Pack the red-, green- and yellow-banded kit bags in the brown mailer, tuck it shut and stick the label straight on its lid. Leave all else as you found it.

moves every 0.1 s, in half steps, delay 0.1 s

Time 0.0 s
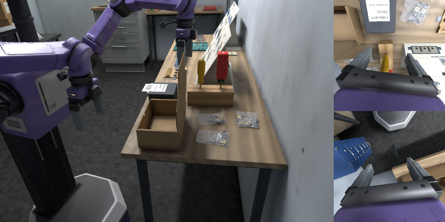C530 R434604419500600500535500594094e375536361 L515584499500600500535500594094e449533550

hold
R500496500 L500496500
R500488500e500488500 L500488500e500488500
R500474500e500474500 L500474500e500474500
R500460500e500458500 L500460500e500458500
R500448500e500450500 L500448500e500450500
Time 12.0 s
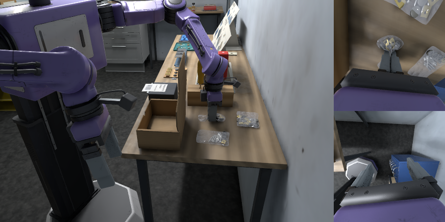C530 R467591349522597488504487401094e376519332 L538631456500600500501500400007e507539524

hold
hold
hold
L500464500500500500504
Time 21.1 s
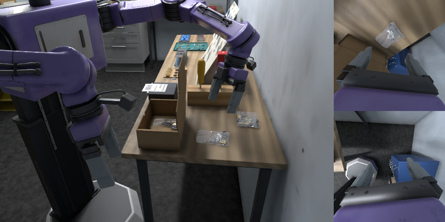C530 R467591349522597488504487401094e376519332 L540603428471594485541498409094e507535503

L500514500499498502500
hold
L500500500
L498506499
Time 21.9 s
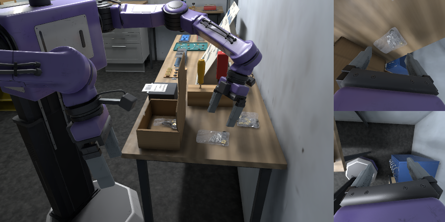C530 R467591349522597488504487401094e376519332 L539614427466593483544500410094e507541500

L471574486
L476558489
L487534495
L492518498500502500493
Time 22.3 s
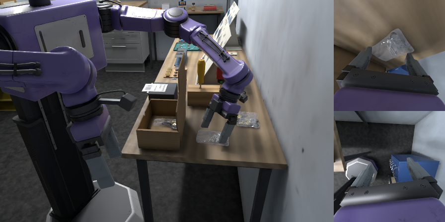C530 R467591349522597488504487401094e376519332 L533627425466593484543500410094e507547498

hold
L500502500500500500493
hold
L500500500502500501493
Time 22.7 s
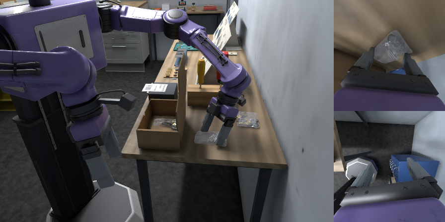C530 R467591349522597488504487401094e376519332 L532630424466593484542499409080e506548497

hold
L500500500500500500493
hold
L499500502500500500493
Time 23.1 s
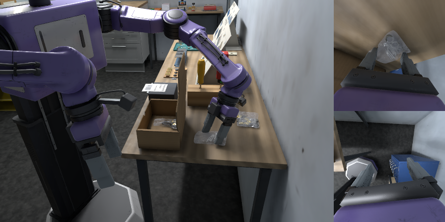C530 R467591349522597488504487401094e376519332 L533629424466593484542500409066e506548497

hold
L500500500500500500493
hold
L500500500500500500493
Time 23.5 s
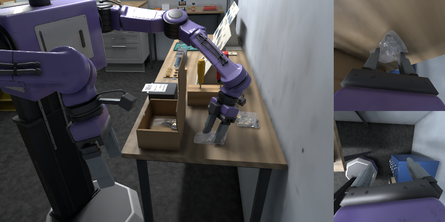C530 R467591349522597488504487401094e376519332 L532629425466593484542500409053e506548497

hold
L500502500500500500493
hold
L500502500500500500493
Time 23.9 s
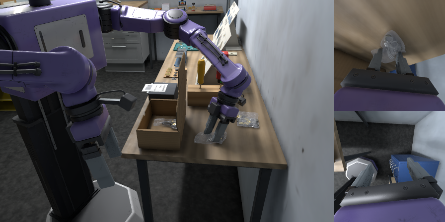C530 R467591349522597488504487401094e376519332 L533629425466593484542500409039e506548497

hold
L500500500500500500493
hold
L500500500500500500493
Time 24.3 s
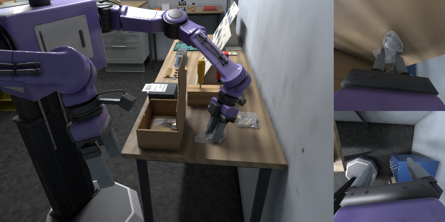C530 R467591349522597488504487401094e376519332 L533629425466593484542500409026e506548497

hold
L499502502500500500493
hold
L500502500500500500495
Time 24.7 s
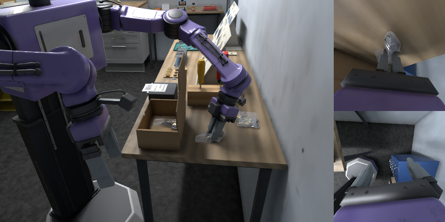C530 R467591349522597488504487401094e376519332 L533629424466593484542500409013e506548497

L500500500
L500500500502500501497
hold
hold
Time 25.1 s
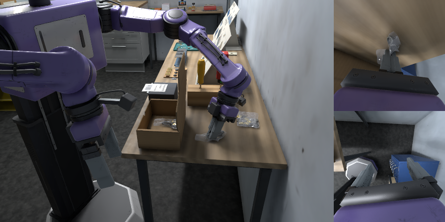C530 R467591349522597488504487401094e376519332 L532629425466593484542500409005e506548497

hold
L500502500500500500497
hold
hold
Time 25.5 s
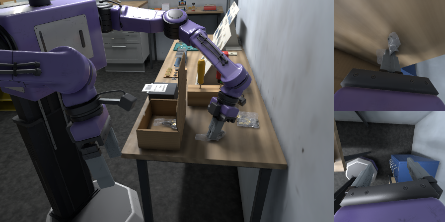C530 R467591349522597488504487401094e376519332 L533629425466593484542500409004e506548497

hold
hold
L500502500500500500504
hold
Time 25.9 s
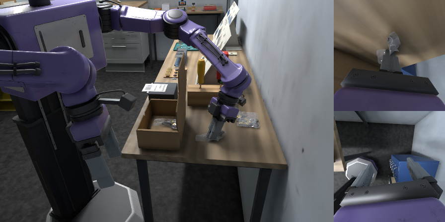C530 R467591349522597488504487401094e376519332 L533629425466593484542500409004e506548497

hold
hold
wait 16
L504466500
L510430494499500497500e505470512
